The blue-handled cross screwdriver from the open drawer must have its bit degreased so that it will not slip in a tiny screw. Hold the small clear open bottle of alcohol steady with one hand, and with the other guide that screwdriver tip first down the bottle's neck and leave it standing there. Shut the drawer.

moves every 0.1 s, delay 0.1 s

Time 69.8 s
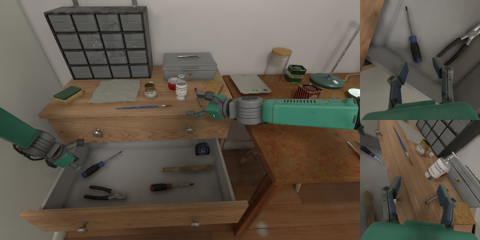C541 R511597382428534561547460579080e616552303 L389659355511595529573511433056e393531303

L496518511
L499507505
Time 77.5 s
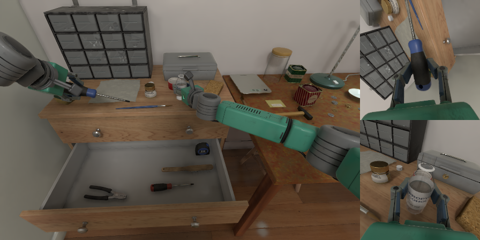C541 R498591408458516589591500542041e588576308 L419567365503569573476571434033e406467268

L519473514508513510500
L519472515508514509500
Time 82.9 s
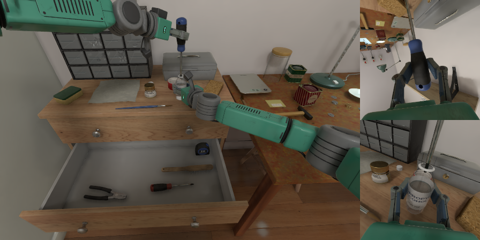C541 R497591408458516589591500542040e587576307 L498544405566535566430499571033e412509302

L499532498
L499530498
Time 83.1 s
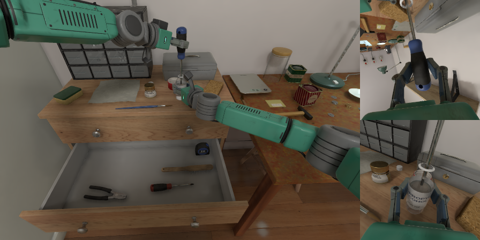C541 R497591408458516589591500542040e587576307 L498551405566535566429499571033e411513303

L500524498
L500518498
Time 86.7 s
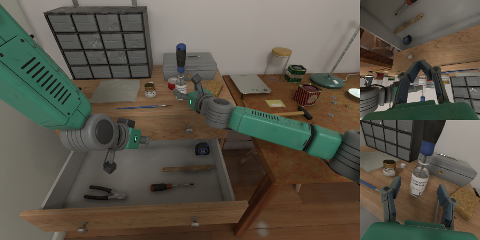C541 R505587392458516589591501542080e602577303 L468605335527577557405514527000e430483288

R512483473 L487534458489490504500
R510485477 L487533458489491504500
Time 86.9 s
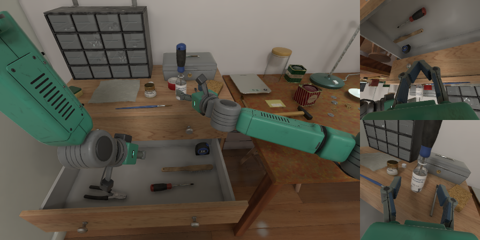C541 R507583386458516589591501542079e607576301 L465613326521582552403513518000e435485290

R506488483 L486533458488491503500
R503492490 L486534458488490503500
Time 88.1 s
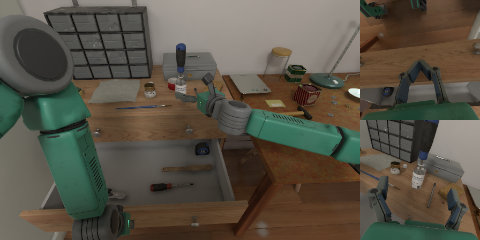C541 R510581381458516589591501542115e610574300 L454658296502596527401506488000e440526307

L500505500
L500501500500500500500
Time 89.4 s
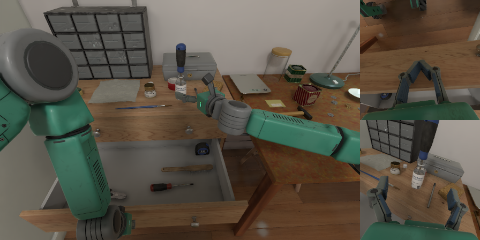C541 R510581381458516589591501542115e610574300 L454660296502596527401505488000e440528307

L500499505
L499499510
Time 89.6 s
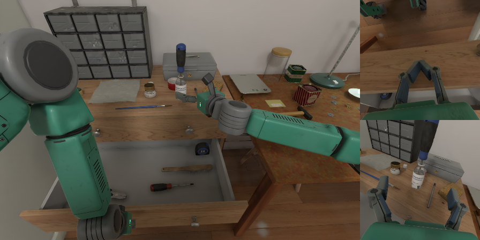C541 R510581381458516589591501542115e610574300 L454660298502596527401505488000e441528307

L498499516
L498499523502500500500
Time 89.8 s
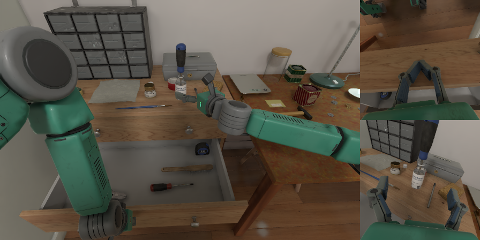C541 R510581381458516589591501542115e610574300 L454660301502596527401505488000e440527307

L498500529504500499500
R499498499 L497500543508501499500
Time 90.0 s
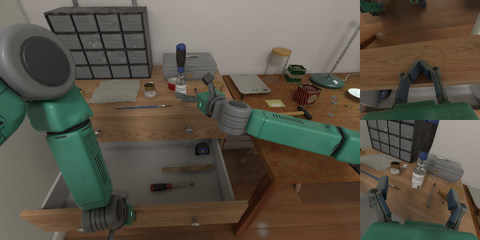C541 R510580382458516589591500542116e610574301 L454660303503597526401506489000e439526308

L496501562513500499500
L496501575517499499500
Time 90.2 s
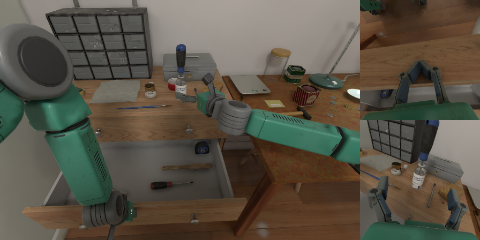C541 R510580382458515589591500542115e610575302 L453660311504595531401507491000e438527309

L496501575517499498500
L496501572517500498500
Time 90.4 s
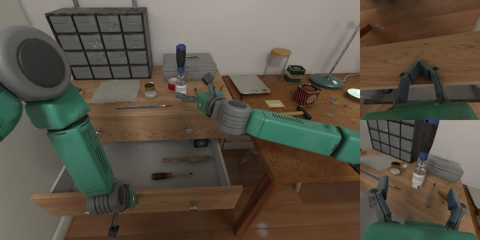C541 R510580382458516589591500542116e610574301 L453661322505592539401509492000e436528309

L496501571518500498500
L495501571517500498500
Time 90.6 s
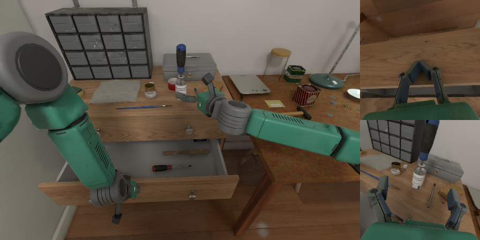C541 R510580382458516589591500542116e610574301 L452661333507587548401511494000e434530310

L495501571517499499500
L495500571516499499500
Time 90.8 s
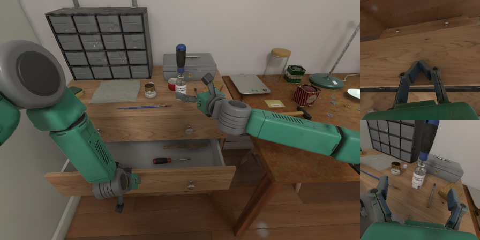C541 R510580382458516589591500542116e610574301 L452661344508582556401512495000e432534310

L496500569514500499500
L496500567511500499500
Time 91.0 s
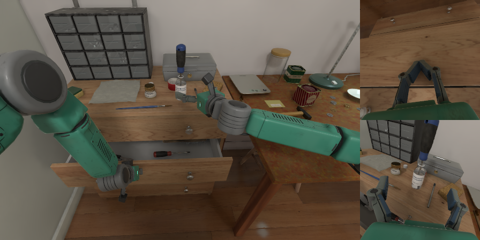C541 R510580382458516589591500542115e610574301 L451662355508578562401513497000e431537311

L496499564508500499500
L496499555505500499500
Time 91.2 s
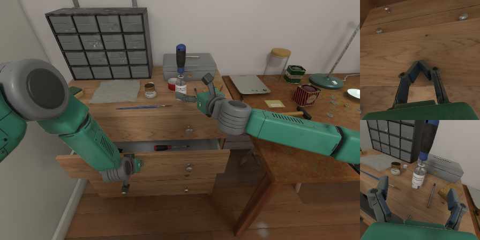C541 R510580382458516589591500542116e610574302 L451662365508575565401513497000e431540311

L496498547
L497498539
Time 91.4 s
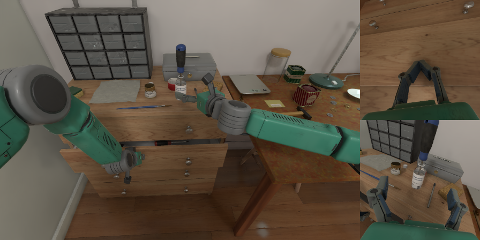C541 R510580382458516589591500542116e610574301 L450662372508575566401514497000e431542310

L497498535
L497498532
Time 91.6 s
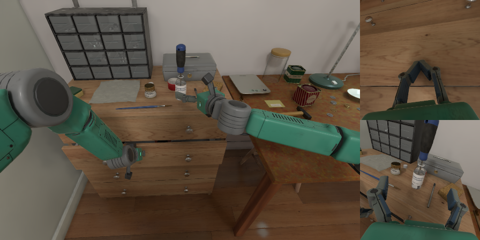C541 R510580382458516589591500542115e610574301 L450662376508575566401514497000e431543310

L497498529
L497498526
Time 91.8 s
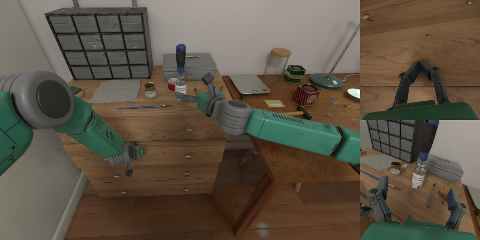C541 R510580382458516589591500542116e610574301 L450662378508575566401514497000e431544310

L497498523
hold
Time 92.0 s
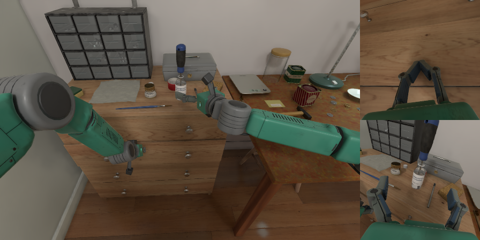C541 R510580382458516589591501542116e610574301 L450662379508575566401514497000e431545310

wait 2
L497498519
L497498521
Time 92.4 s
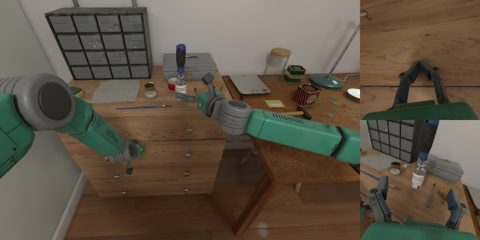C541 R510580382458516589591500542116e610574301 L450662379508575566401514497000e431545310

L497498522
L497498522
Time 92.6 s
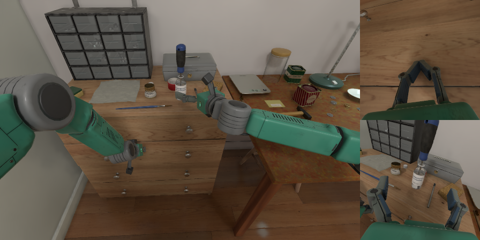C541 R510580382458516589591500542116e610574301 L450662380508575566401514497000e432545310

hold
L497498519
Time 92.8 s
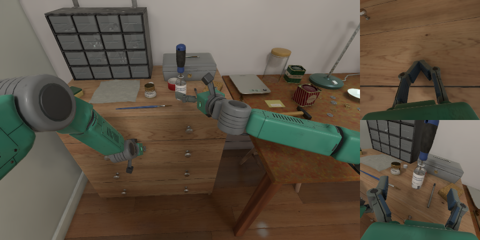C541 R510580382458516589591500542116e610574301 L450662381508575566401514497000e432545310

hold
hold
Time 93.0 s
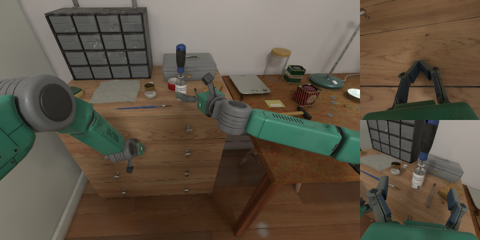C541 R510580382458516589591500542116e610574301 L450662381508575566401514497000e432545310

L497497513
L498495507503500500540
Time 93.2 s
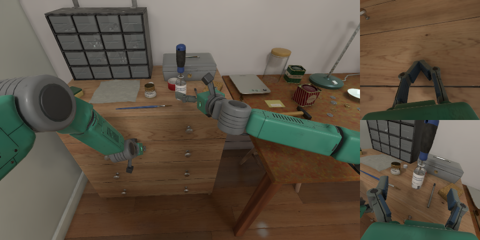C541 R510580382458516589591501542116e610574301 L450662381508575566401514497000e431545310

L499490494503500500540
L499485479502500499540
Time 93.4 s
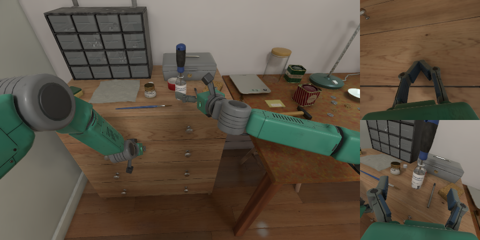C541 R510581381458516589591501542116e610574300 L450661379508574567401514497000e431543309

L501484461501500499540
L502484454501500500540
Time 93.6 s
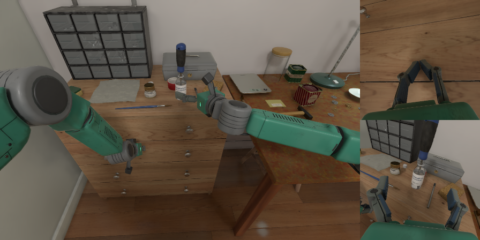C541 R510580381458516589591501542116e611574300 L450658374508573567401515497026e430537309

L502485457500501500540
L502487463500501500540
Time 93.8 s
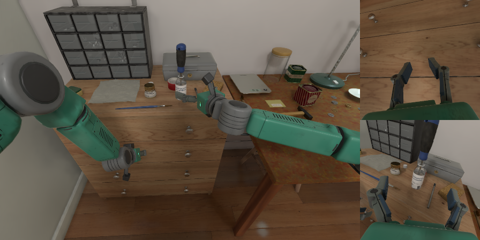C541 R510580381458516589591501542115e611574300 L450655364508573568401514497040e430532309

L501491473500500500540
L501495483500500500540
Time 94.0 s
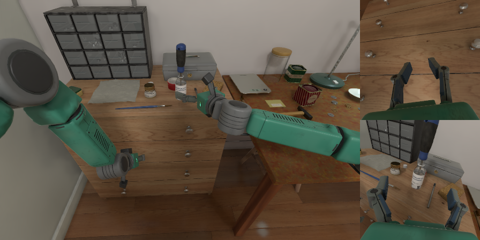C541 R510580381458516589591501542116e611574300 L451652357509573568401514498043e430530308

L500497493500500500540
L500498497500500500540
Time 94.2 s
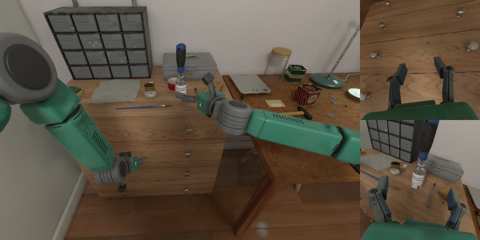C541 R510580381458516589591501542115e611574300 L451652354509573568401514497080e430529308

hold
L499499499
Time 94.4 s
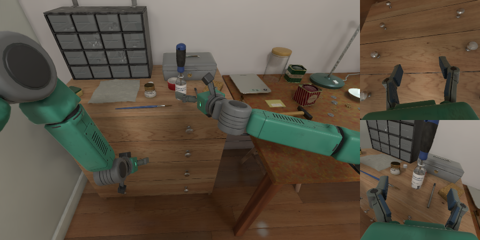C541 R510580381458516589591501542115e611574300 L451652354509573568401514497091e430529308

hold
hold
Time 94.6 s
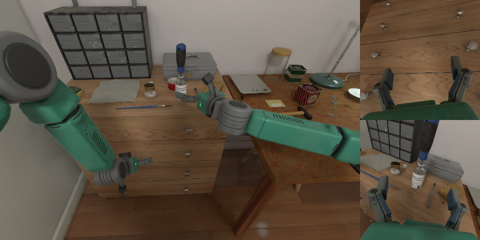C541 R510580381458516589591501542116e610574300 L451652354509573568401514497115e430529308

hold
hold
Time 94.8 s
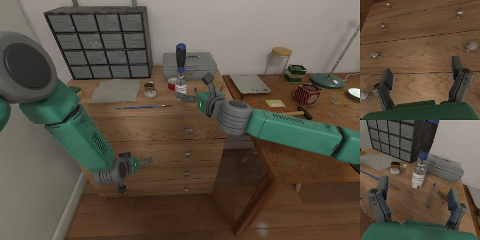C541 R510580381458516589591501542116e611574300 L451652354509573568401514497115e430529308

hold
hold
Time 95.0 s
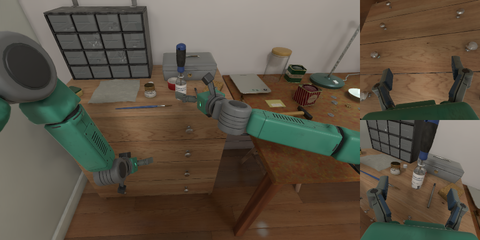C541 R510580381458516589591501542116e611574300 L451652354509573568401514497115e430529308

hold
hold
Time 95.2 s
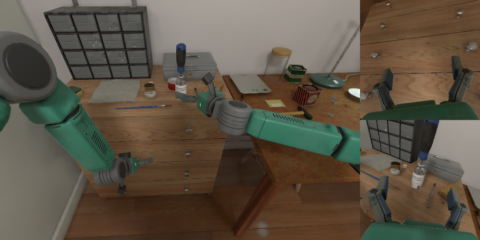C541 R510580381458516589591501542116e611574300 L451652354509573568401514497115e430529308

hold
hold
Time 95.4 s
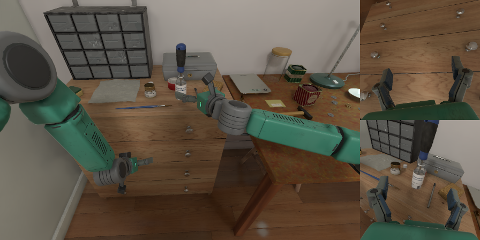C541 R510580381458516589591501542116e611574300 L451652354509573568401514497115e430529308

done
